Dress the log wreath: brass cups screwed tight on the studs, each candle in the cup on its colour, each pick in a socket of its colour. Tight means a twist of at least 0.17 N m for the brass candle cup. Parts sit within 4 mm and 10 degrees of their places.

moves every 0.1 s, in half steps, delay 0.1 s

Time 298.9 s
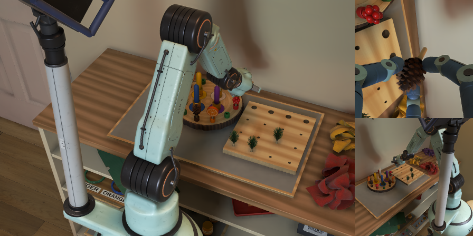C543 R553767579543568559576437517025t500478646i517510646m482510646e499654498

R486484536480458474500i492495496
R484488536479458476500
R484490538479458476500
R484492538479458476500m509494496
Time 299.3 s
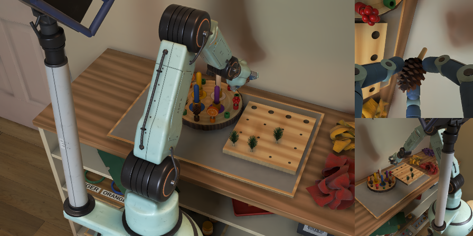C543 R549764588537570561549430551026t500478646i517510646m482510646e499655499

R482494536480460474500
R482498536482460475500
R482498538482458475500
R482498538480458474500
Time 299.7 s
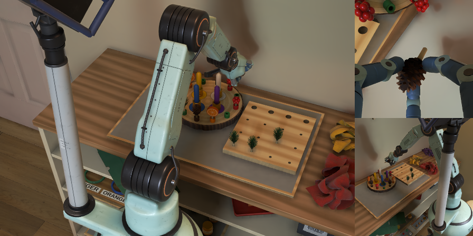C543 R546763596531573561516433572026t500478646i517510646m482510646e498656502

R482500536482458475500
R480500535482458475500
R480498537484460475500
R482500538484458475500
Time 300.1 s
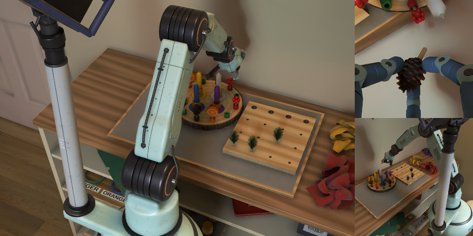C543 R542763604527576559479445581026t500478646i517510646m482510646e498659506

R482502536484458475500
R482500536484460475500
R482500536484458475500
R482500536484458473500
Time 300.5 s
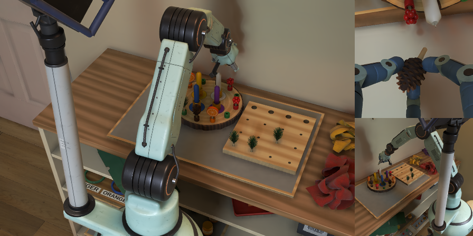C543 R538763611523579557449460576026t500478646i517510646m482510646e498662510

R482500536484458473500
R482500536484458473500t500508497i491495496m510494496
R482504534486460473500t500510496i490494495m512493495
R482510534484458473500t500508497i491495496m510493496
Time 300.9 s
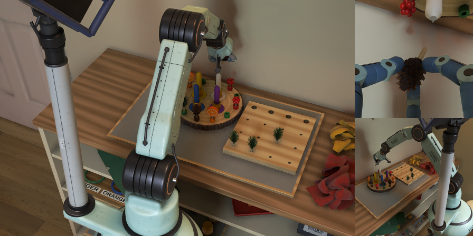C543 R534763620521582554418485555026t500478646i517510646m482510646e497666515

R482514534482458475500t500509496i490494495m511492494
R485520530482460475500t500511495i488493494m513491493
R488528524482460475500m514491493
R491536519481464479500
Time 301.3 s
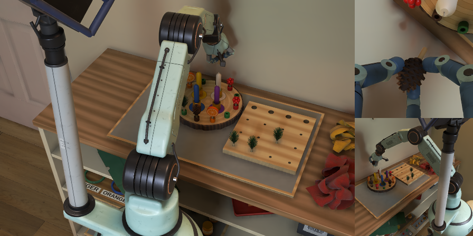C543 R531766626521584550405505531025t500479646i517510646m482510646e496672521

R494542513482470483500t500510496i489493495m512492494
R497552508487482490500t500509497i490494496m511493495
R499560504492494499500t500507497i492495496m509494495
R500552502496500501500m509494496
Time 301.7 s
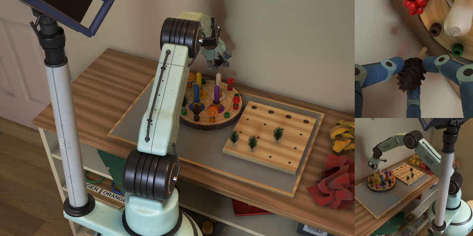C543 R529777629521588543402520507025t500479646i517510646m482510646e496680527

R502536500498500502500
R500518498t500508497
R500506498498500500500
hold
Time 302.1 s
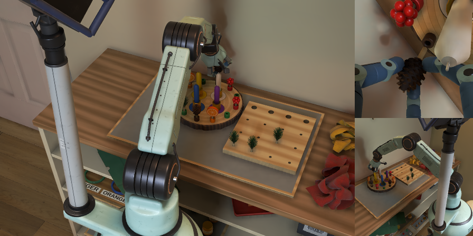C543 R530784629520589541402519507026t500478646i517510646m482510646e497685530

hold
R500508502
R500514502
R500518502
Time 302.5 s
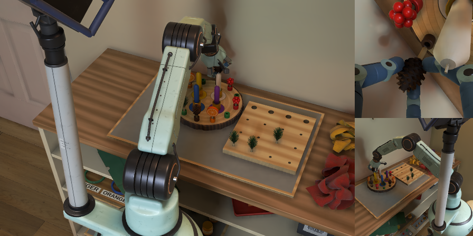C543 R529785629520589540402519506026t500478646i517510646m482510646e497685531

R500518502
R500520500
R500522500
R502524500m510493495
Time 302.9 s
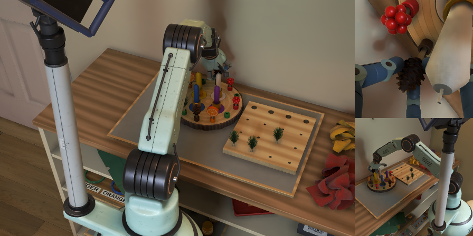C543 R529789629520589541402519506026t500478646i517510646m482510646e497688532

R502522500t500510496i490494496m512492494
R500514500t500511495i489494495m513491493
Rt500510496i491495496m512492494
Rt500511495i491495496m513490493
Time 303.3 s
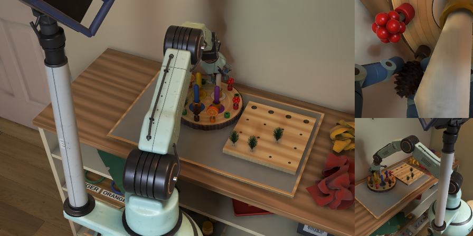C543 R530793629520589541402519506025t500478646i516509645m482511646e497690533

Rt500512495i490495496m513489493
Rt500509497i493496497m510491495
Rt500503499i497499499m504497499
R500500500t500499500i501500500m499501500
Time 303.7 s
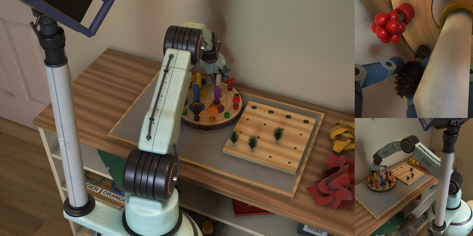C543 R529793629520589541402519506025t500478646i516509645m482511647e497690533

R500498500t500497500i503502500m498502500
Rt500495500i505502500m496502500
Rt500492500i509505500m493504499
Rt500495500i507504501m494503500
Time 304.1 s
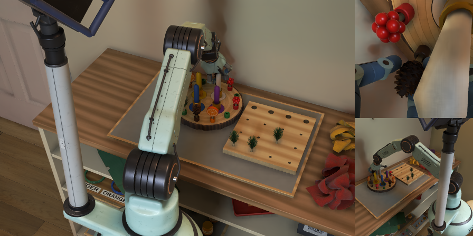C543 R529793629520589540402519506033t500474646i519511645m478513647e497689533

hold
Ri502502501m499500500
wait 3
R500498500
R500494500
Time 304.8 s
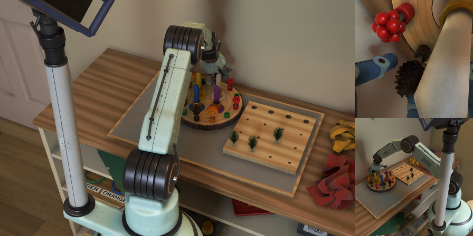C543 R529792629520589541402519506044t500470646i525515647m474515647e497689533

R500474500
R500452500
R501426496
R502406488498502502500
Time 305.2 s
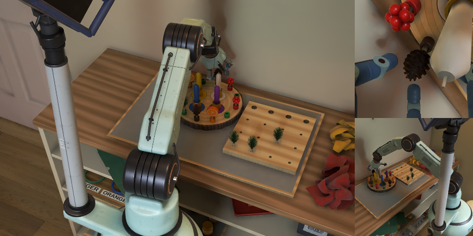C543 R530785629520589540402519506044t500470646i526515647m474515647e497686531

R508412463493504503500
R516434436491506505500
R524462415489508506500
R526488403487510508500
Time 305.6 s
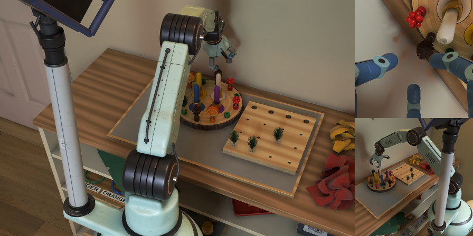C543 R531769621520591537402518509044t500470646i526515647m474515647e496674523

R526506401487510508500
R528516399485512508500
R529520397484514510500
R529520397484514510500
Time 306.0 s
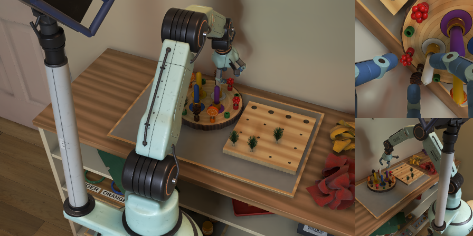C543 R537769599517595527402513515044t500470646i526515647m474515647e499665513

R526518399486514510500
R526518401486514510500
R528520401486514512500
R528520399486516512500
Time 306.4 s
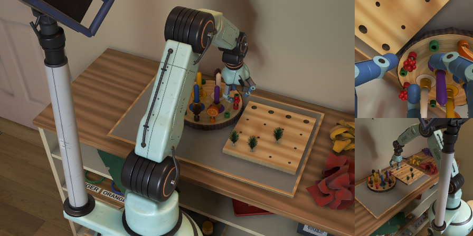C543 R543773573511598514404507525044t500470646i526515647m474515647e502660505

R528520399486518510500
R526520401489518508500
R526524401489518508500
R525532405491518509500
